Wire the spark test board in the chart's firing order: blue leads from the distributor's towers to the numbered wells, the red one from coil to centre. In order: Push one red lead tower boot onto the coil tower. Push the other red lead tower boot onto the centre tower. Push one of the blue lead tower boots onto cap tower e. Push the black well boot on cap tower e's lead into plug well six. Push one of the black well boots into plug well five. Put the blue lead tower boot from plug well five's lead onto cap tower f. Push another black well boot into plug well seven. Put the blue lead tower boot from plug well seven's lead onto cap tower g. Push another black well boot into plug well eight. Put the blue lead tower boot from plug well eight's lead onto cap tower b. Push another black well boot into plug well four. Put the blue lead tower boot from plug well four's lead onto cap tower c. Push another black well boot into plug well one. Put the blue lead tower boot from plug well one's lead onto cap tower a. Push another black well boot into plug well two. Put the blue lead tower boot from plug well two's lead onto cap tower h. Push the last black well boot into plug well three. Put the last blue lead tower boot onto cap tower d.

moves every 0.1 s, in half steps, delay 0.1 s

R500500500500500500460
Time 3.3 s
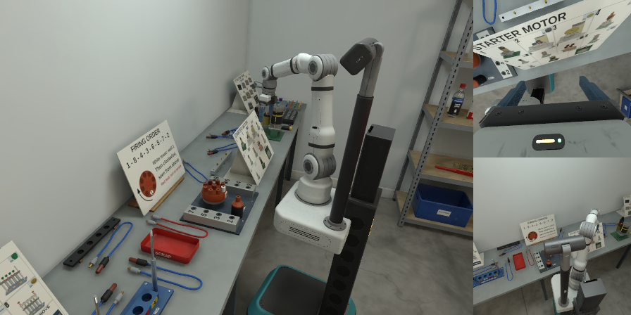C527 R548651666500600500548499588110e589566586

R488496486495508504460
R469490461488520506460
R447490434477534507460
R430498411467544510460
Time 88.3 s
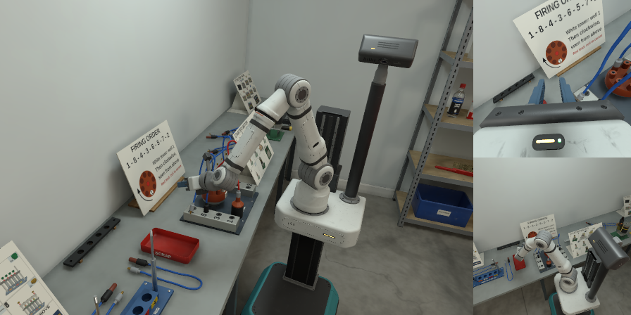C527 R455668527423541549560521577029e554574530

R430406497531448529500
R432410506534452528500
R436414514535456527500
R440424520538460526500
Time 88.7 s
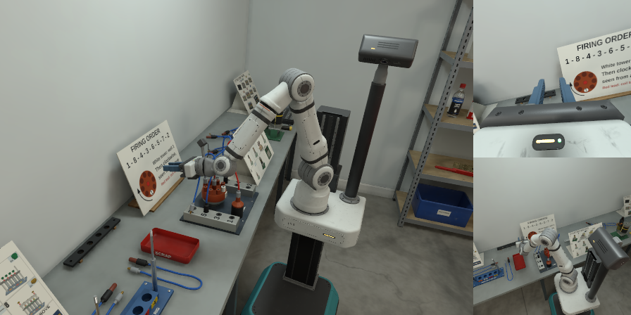C527 R441649527404516525526510596029e556572537

R443430525539462525500
R451440528540462523500
R459450531541462522500
R469466534543464520500
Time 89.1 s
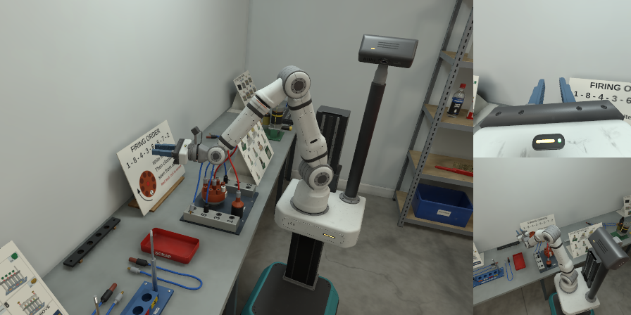C527 R430636532400497500500485599029e553572545

R475478536543464516500
R482492537543462513500
R490504540543460510500
R500524540542458507500
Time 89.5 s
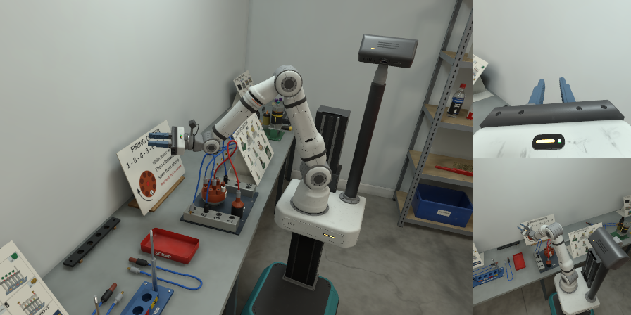C527 R425632540404490472479455587029e548574554

R507538540542458504500
R516554538541454499500
R525566537541452496500
R536582532539448492500
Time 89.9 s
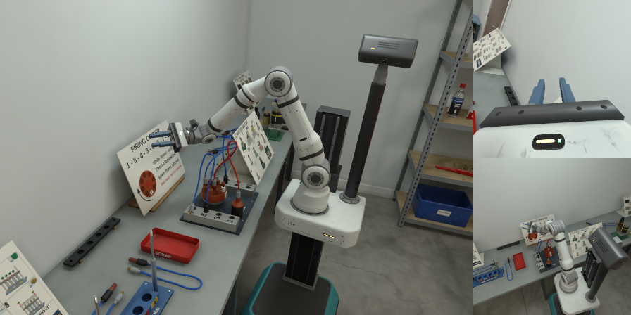C527 R427641548418502443457433561029e542578565

R544594528536444489500
R550602520531442486500
R553606516528440483500
R555606507525438481500
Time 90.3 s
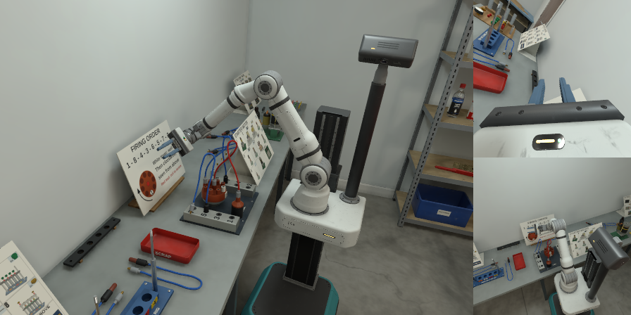C527 R436660554446523419435427523029e532587575

R557606501524438478500
R556604495520438477500
R556600492518438476500
R553598490515440474500
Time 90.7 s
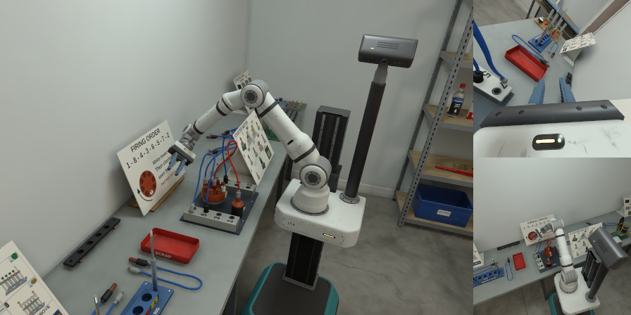C527 R448681554488541410424437481029e520600579

R550590490515444474500
R544578491513450477500
R538566494510458480500
R530552490509470484500
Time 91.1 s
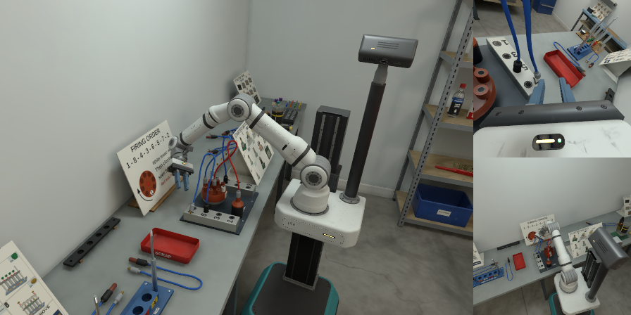C527 R457698553529548417428454448029e508614577

R523538490507480490500
R513518493504490495500
R505508496
hold
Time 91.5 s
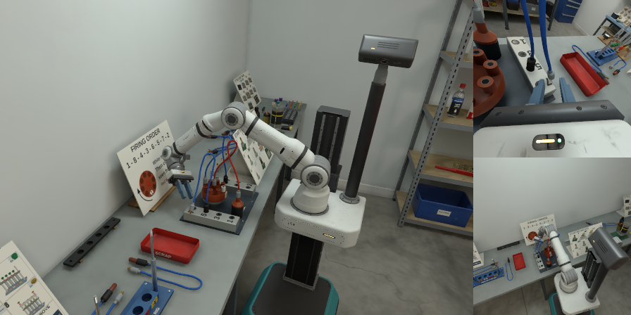C527 R461705551542549424433461437029e506618575

hold
hold
hold
R516510479499500502500
R529522462499500504500
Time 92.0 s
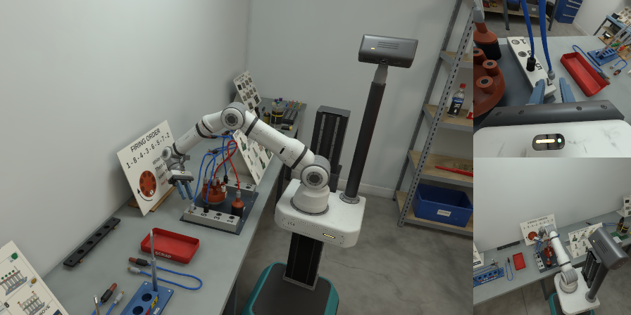C527 R461705551542549424433460438029e506617575

R530526455
R521522463
R514516475
R509510484
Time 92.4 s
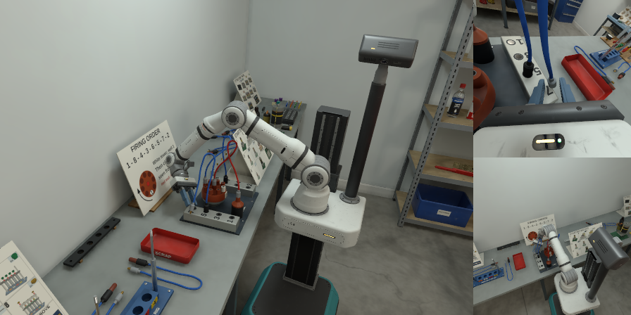C527 R467710543541549423433459438029e506615571

R505504494
hold
R500500500
R500500500500500500471
hold
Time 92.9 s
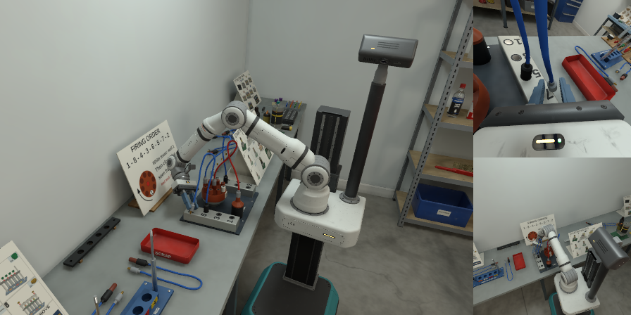C527 R468711541541549423433459438029e506615571

hold
hold
hold
hold
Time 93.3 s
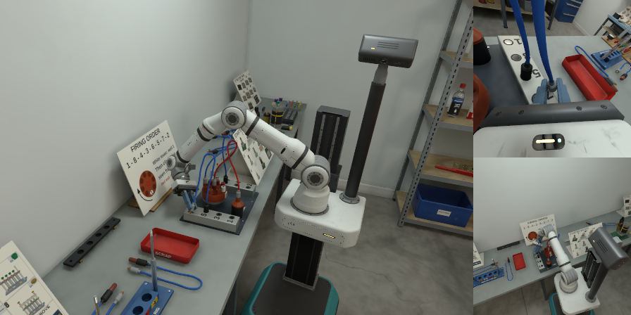C527 R468711541541549423433459438017e506615570

hold
hold
hold
hold
R492486514505506504500
